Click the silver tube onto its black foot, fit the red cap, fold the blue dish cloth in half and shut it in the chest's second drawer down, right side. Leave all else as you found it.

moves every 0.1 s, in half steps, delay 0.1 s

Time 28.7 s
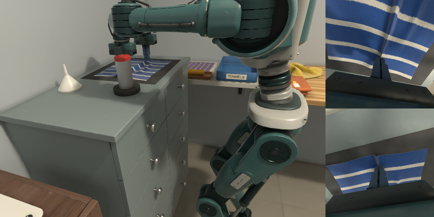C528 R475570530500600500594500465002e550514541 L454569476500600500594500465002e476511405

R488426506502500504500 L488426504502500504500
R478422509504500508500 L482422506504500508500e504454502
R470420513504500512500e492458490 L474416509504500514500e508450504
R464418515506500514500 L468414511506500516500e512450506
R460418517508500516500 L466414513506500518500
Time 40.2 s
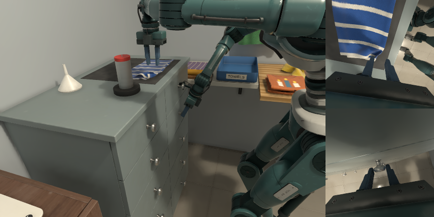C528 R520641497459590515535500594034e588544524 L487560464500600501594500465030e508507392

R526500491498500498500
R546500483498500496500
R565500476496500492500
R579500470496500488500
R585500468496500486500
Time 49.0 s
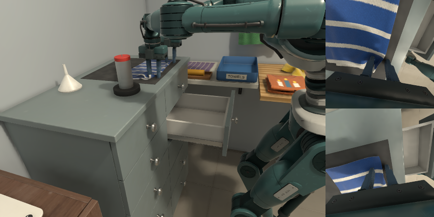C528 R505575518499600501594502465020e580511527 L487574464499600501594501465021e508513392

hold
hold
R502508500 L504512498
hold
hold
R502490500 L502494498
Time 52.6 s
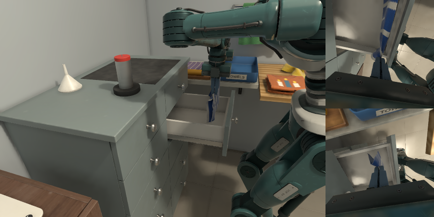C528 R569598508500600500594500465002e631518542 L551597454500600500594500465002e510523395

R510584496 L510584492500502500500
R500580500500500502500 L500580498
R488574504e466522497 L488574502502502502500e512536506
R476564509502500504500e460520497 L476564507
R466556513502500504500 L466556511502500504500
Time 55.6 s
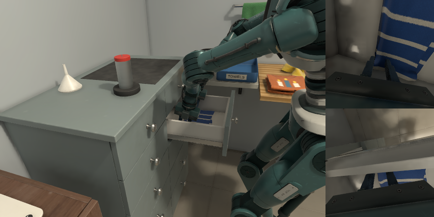C528 R535646521481598507592521466030e600540532 L517645467481598507592521466030e523547402

R518444492e521462523 L518448490
R526432489500500496500 L526434489498500496500e466452487
R540420485496500490500 L540420483496500490500e466448487
R555412479492500484500 L555414479492500482500e468446483
R563406477492500480500 L563410475490498480500
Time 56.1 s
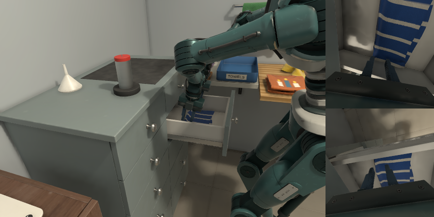C528 R543629518485599505592516465030e609528538 L524628464485599506592516465030e514534398

R561410477493500478500 L561412475490498480500
R550426481494500482500 L550428481492500482500
R536448485494498488500 L536448487494500488500
R520474492496498492500 L520472492496500494500
R506492498
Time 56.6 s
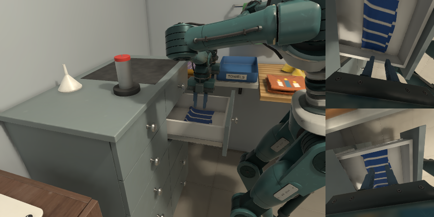C528 R555610513499600500594501465030e617521541 L537609459499600500594501465030e511527395

R500500500 L500500500500500498500
hold
R508500496
R542504485500500498500
R581510474498500494500
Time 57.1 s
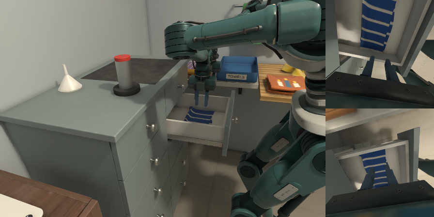C528 R557609513500600500594500466030e620521541 L537608459500600500594500465030e510527394

R601512468496502492500 L502500500
R603512466496502492500e564492502
R601512466498500494500
R601512466498498494500
R597518468498500494500
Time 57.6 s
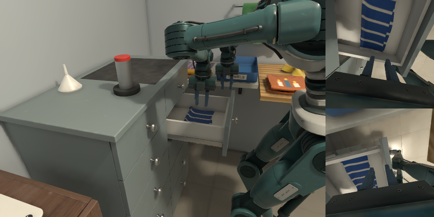C528 R583612504506600498594494465030e637520541 L537608459500600500594500465030e511527394

R581528474
R550548483500500502500
R516564494502500506500
R486562506504500510500
R466546513504500512500
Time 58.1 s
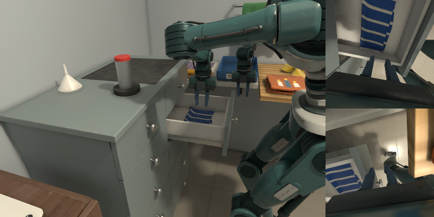C528 R597624500505600498594495465030e639524540 L537608459500600500594500465030e511527394

R448524519506500512500
R435510524506500514500e468506503
R413510534506500518500e460506503
R401510538507500522500e458510501
R397512540507502524500e456514499
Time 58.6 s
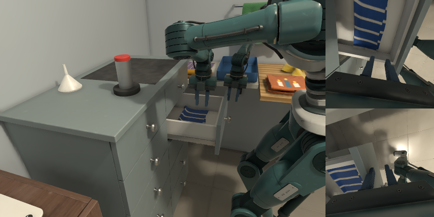C528 R581628506491600504593509466029e630526541 L537608459500600500594500465030e511527394

R397512540507502524500
R399510538507500524500
R399504540509500524500
R399504540509500522500
R401502538509500522500e456514493
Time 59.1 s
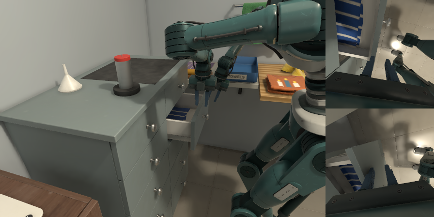C528 R555631516470595511589532467029e620531540 L537608459500600500594500465030e511527394

R417502532506500516500e460508493
R433500526504500510500e464506493
R443498523502502508500e470504493
R445498521502500506500
R456498517502500504500
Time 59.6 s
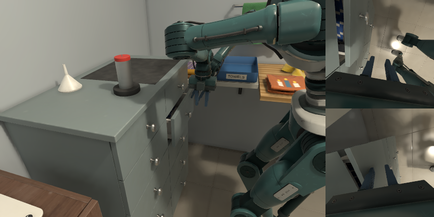C528 R536631523460591514585542468029e609533537 L537608459500600500594500465030e511527394

R470498511
R484500506
R490502506
R490502504
R488502506
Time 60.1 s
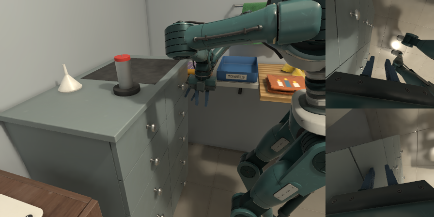C528 R530631525459590515584544469029e606533536 L538608459500600500594500465030e511527394

hold
hold
R512498496498500496500 L500488496
R538490487496500490500 L500474490
R567476472494500484500 L502462484
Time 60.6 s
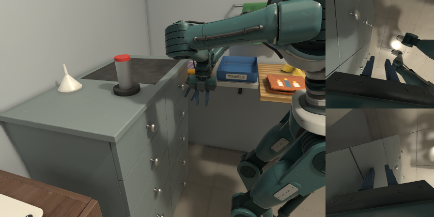C528 R531630524461591514585541468030e608532537 L537606458500600500594500465030e510525393

R577458464494500480500 L506454480e488466486
R571442462492500480500 L504448480
R561432461492500480500e532454513 L504448480
R555426463492500480500 L504450480
R551426465492498482500 L504452480
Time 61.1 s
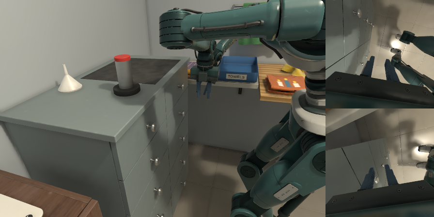C528 R549616515477597509591525466030e618521541 L539594453500600501594501465030e507517388

R543438471494498484500 L502460486
R531454479496500488500 L502472490
R516476488 L502486494
hold
hold
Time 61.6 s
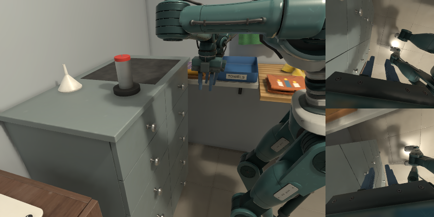C528 R557604510486599505593515466030e623518542 L540586450500600500594500465030e506513386

hold
hold
hold
hold
hold
